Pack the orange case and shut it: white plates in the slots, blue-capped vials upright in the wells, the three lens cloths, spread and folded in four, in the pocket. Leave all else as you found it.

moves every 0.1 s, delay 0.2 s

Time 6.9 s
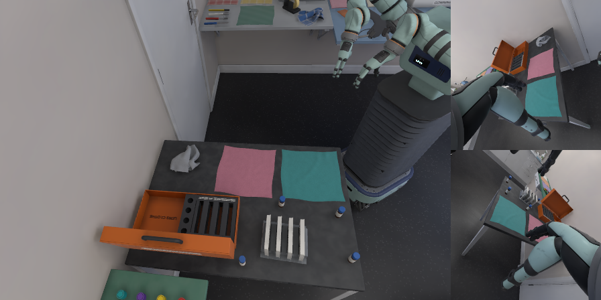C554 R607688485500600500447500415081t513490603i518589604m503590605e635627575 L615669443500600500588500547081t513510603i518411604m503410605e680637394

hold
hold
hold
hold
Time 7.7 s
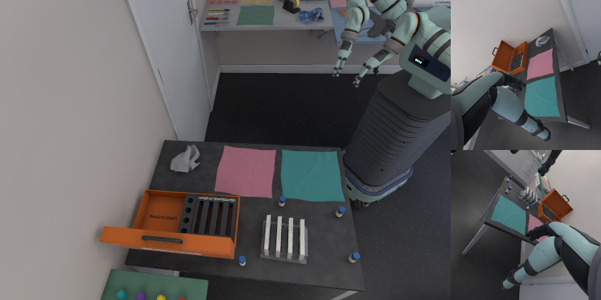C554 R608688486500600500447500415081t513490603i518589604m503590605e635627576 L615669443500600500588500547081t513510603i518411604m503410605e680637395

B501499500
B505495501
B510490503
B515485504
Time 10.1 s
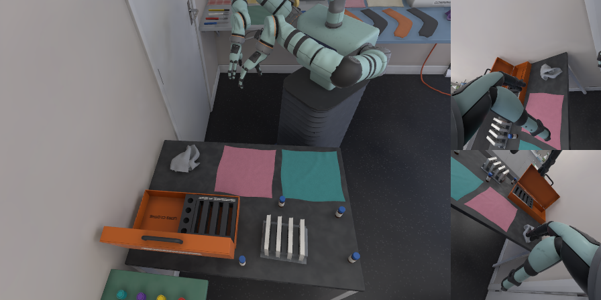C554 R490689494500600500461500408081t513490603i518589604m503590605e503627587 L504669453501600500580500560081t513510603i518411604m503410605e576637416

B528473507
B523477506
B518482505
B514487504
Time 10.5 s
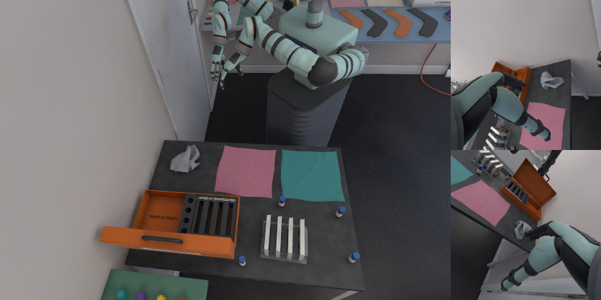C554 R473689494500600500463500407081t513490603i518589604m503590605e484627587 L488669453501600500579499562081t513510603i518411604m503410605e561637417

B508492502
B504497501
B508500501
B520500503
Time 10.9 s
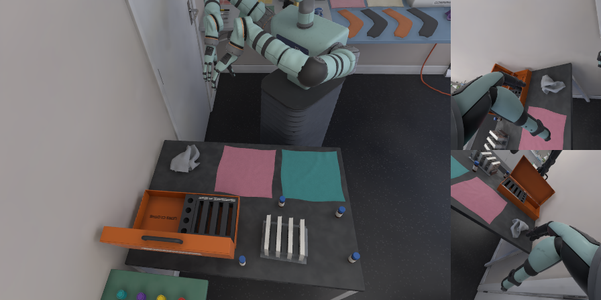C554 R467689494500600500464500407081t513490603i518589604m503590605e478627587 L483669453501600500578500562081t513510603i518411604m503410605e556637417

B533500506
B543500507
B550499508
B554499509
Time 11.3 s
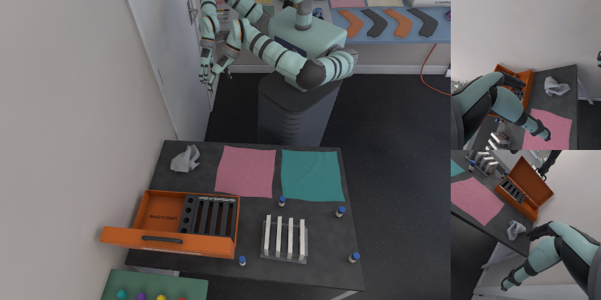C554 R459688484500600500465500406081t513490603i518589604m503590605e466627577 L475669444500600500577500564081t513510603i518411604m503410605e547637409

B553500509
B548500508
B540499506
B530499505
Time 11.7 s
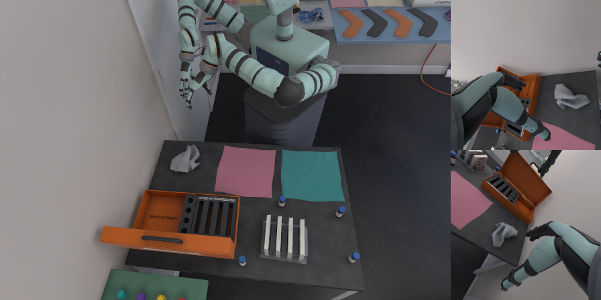C554 R440689466500600500468500405081t513490603i518589604m503590605e447627560 L457669426501600500575499566081t513510603i518411604m503410605e533637394

B517500503
hold
hold
hold
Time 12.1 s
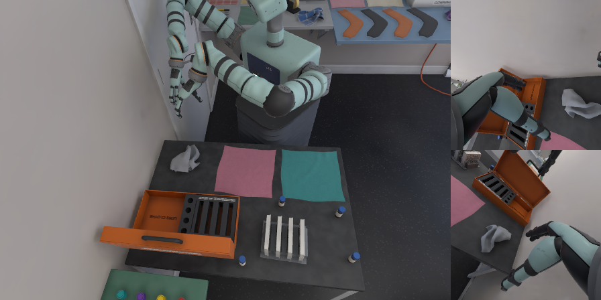C554 R434689459500600500469500405081t513490603i518589604m503590605e440627555 L451670419501600500575499566081t513510603i518411604m503410605e528636389

hold
hold
hold
hold
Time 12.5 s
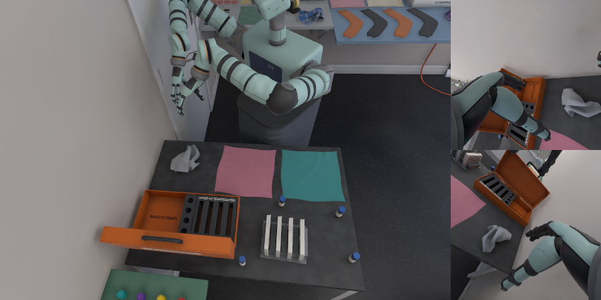C554 R436688460500600500469500405081t513490603i518589604m503590605e440627554 L453669420500600500575500566081t513510603i518411604m503410605e527637389

hold
hold
hold
L509502492499502500500t500495501i500505501m500505500
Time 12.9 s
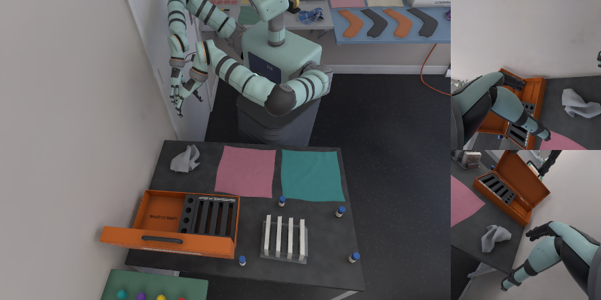C554 R435688460500600500469500405081t513490603i518589604m503590605e440627554 L452669420500600500575500566081t513510603i518411604m503410605e527637389

L517507483499504500500t500490501i500510501m500511500
L526510474499507499500t500489501i500512501m500512500
L533513468498509499500t500487500i500512500m500512500
L536514465497509499500t500489500i500511500m500512500
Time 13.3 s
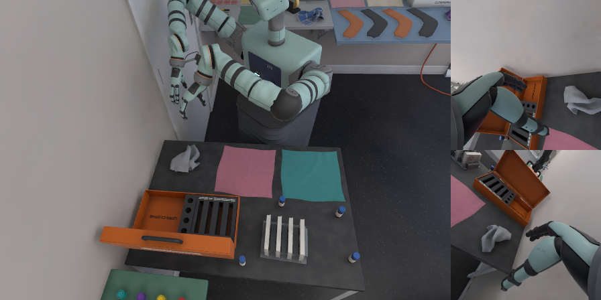C554 R435689460500600500469500405081t513490603i518589604m503590605e440627554 L459672413501600498579500561069t513502605i518421606m503420605e535641382

L537514465497509499500t500489500i500511500m500512500e543527476
L536514466497509499500t500487500i500511500m500512500
L535515465497509498500t500497500i500501500m500501500
L535515465497510498500t501488498i500507499m500503499
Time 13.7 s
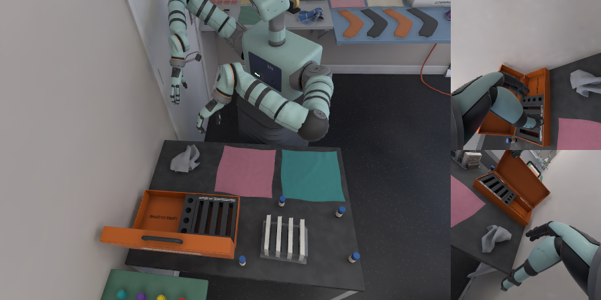C554 R435688460500600500469500405081t513490603i518589604m503590605e440627554 L474679398500600494587503550042t513488605i518434606m504434605e554651370

L535515465498510499500t500499500i500505500m500504500
L536514465497509499500t500497500m500505500
L536514466497509499500t499499500m500504500
L535515466497509498500t500489498i500507498m500503499
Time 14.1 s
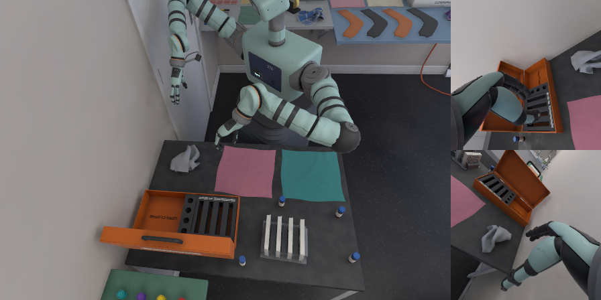C554 R435688460500600500469500405081t513490603i518589604m503590605e440627554 L489686382501599489593503536031t513483604i518440605m504438605e578659368

L535515466497509498500t500499500i500500499m500501500
L535514466497509499500t500495499i500504499m500502500
L535514466497509499500t500504501i500496501m500500501
L535514466497510499500
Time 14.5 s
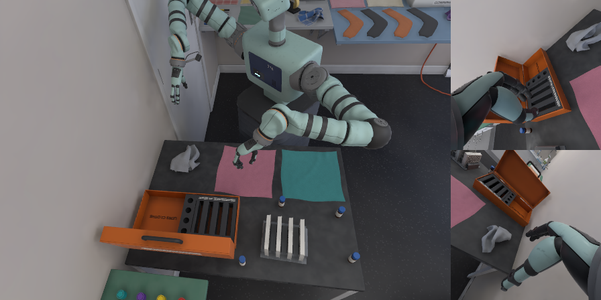C554 R435688460500600500469500405081t513490603i518589604m503590605e440627554 L504693366500599485597503522024t513478604i518443604m504440605e600659373

L535514466497510499500
L535515466497509499500
L535515466497509499500
L535514466497510499500
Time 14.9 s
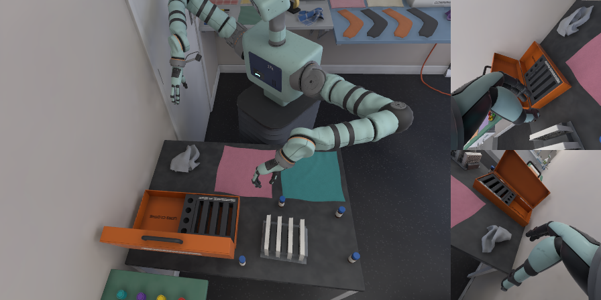C554 R435688460500600500469500405081t513490603i518589604m503590605e440627554 L520700350499598481600503508028t513480604i518440605m504440606e612651382

L535514466496510499500
L533513469496510498500
L530513472496510498500
L528515474497509499500
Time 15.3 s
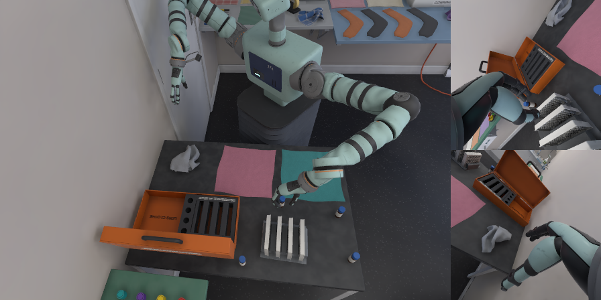C554 R435688459500600500469500405081t513490603i518589604m503590605e440627554 L534707335497597477600502493028t513481604i518440605m504440606e615648384

L525518475498506499500
L521524479
L516528485
L510524491499500500500
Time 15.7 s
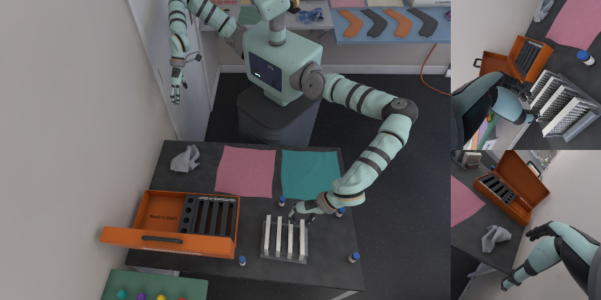C554 R435688459500600500469500405081t513490603i518589604m503590605e440627554 L545716323496597475599500484028t513481604i518440605m504440606e614654382

L505516495
L503507499
L501501501
hold
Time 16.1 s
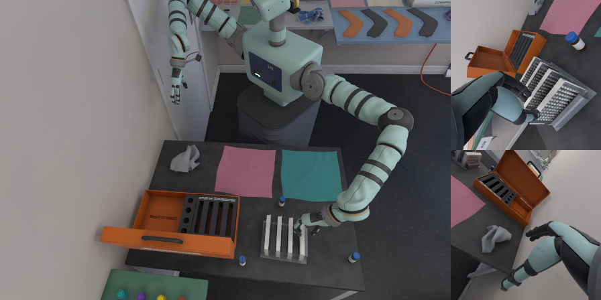C554 R435688459500600500469500405081t513490603i518589604m503590605e440627554 L548724320495597475599500483028t513481604i518440605m504440606e614659380

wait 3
L500497502
L500496502
hold
hold
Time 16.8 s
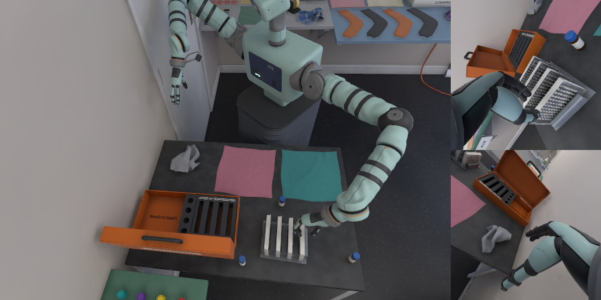C554 R435688459500600500469500405081t513490603i518589604m503590605e440627554 L548724320496597475599500484028t513481604i518440605m504440606e614659380

hold
L492498503t500499500i500501500m500501500
L481498505t500493499i500504499m500503499
L470498507t500498500i500502500m500503500
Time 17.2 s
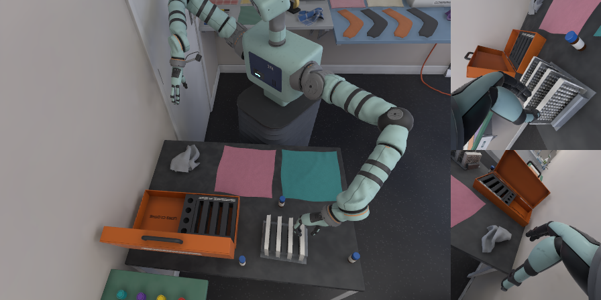C554 R435688459500600500469500405081t513490603i518589604m503590605e440627554 L547724320496597475599500483028t513481604i518440605m504441606e613659380

L461499508t500494499i500503499m500502499
L458498509t501487496i500508498m500505498
L458498509t500499500i500501500m500501500
L463501508t500496499i500503500m500502500
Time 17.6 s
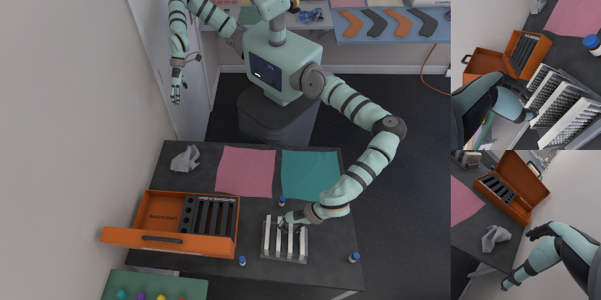C554 R435688459500600500469500405081t513490603i518589604m503590605e440627554 L531724323496597475599500484017t513473603i518445604m504444604e608665376

L470504507t499508502i500496501m500498501
L482508505i500497501
L492510503i500497501
L498506502
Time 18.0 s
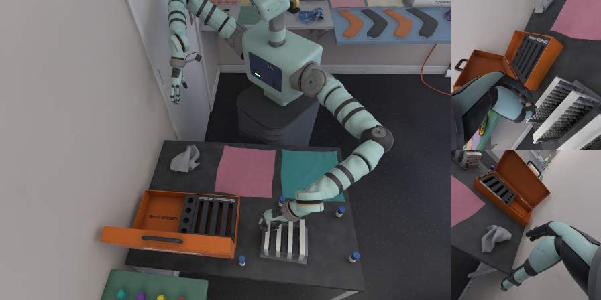C554 R435688459500600500469500405081t513490603i518589604m503590605e440627554 L518726325496597475599500484016t513473603i518446605m504445605e601670373

hold
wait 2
L500499501
L500501501500500499500
L500503501499500498500
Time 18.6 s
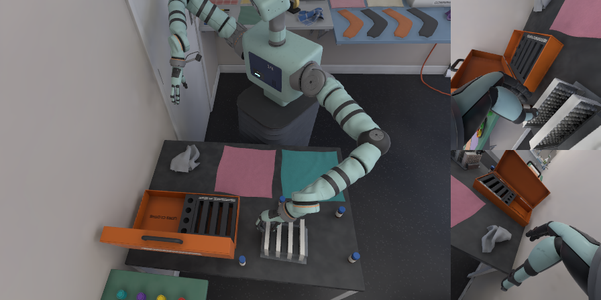C554 R435688459500600500469500405081t513490603i518589604m503590605e440627554 L517729326496597475599500484022t512477604i518443605m504444605e600672372

L499503501499500497500
L499503501499500497500
L500503501499500498500
L500504501500500499500
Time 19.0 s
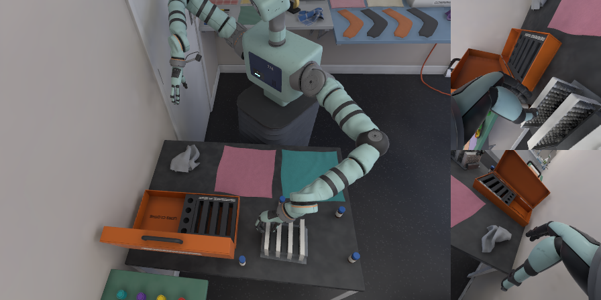C554 R435688459500600500469500405081t513490603i518589604m503590605e440627554 L517731326499597474599497484022t512477604i518443605m504444605e598673371

L500504501
L501504501
L501504501
L500503502
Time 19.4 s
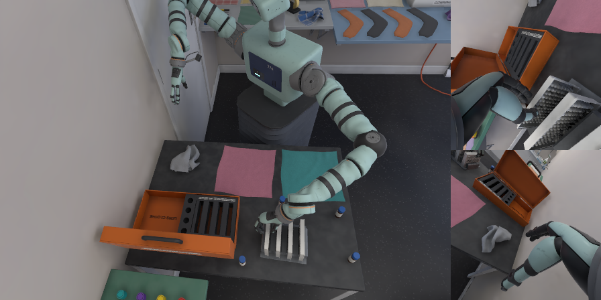C554 R435688459500600500469500405081t513490603i518589604m503590605e440627554 L517733326500596474599495484022t512477604i518443605m504444605e598674371

L500502502
hold
L501499501
hold
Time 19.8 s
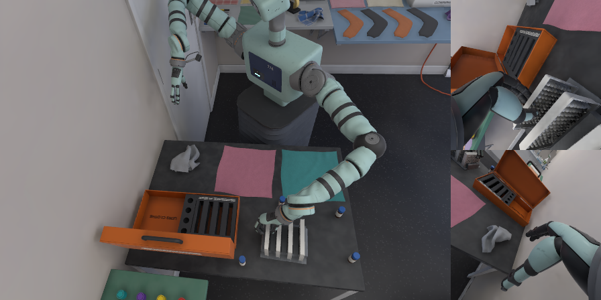C554 R435688459500600500469500405081t513490603i518589604m503590605e440627554 L517735326500596474599495484022t512477604i518443605m504444605e598675371

hold
Lt500498500i500503500m500502500
Lt500495500i500505500m500504500
Li500505500m500504500
Li500506500m500504500
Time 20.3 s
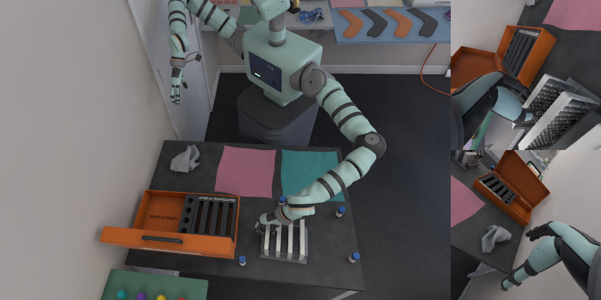C554 R435688459500600500469500405081t513490603i518589604m503590605e440627554 L517735326500596474599495484018t512476604i518446605m504445605e598675371

Lt500496500i500506500m500504500
Lt500501500i500501500m500505500
Lt501500500i500502499m500501500
Lt501492498i500506498m500501499
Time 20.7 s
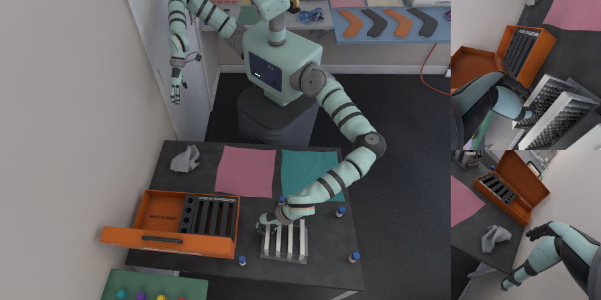C554 R435688460500600500469500405081t513490603i518589604m503590605e440627554 L517735326500596474599495484012t512474605i518450606m504450605e598675371

Lt502483494i499511496m500502498
Lt502478492i499514495m500505498
Lm500506497
Lt502481493
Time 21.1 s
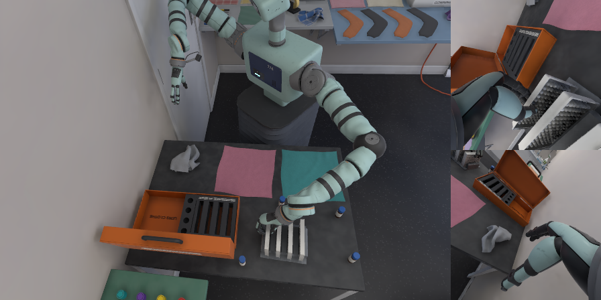C554 R435688459500600500469500405081t513490603i518589604m503590605e440627554 L517735326500596474599495484010t513473604i518451605m503450605e598675371

Li499514494
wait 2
L500496501
L500493501
L500490501
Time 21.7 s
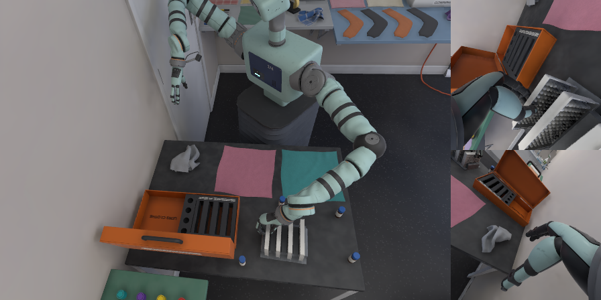C554 R435688459500600500469500405081t513490603i518589604m503590605e440627554 L517735326500596474599495484009t512473604i518451605m503450604e598675371

L500489501
L500488502
L499487502
L499487501
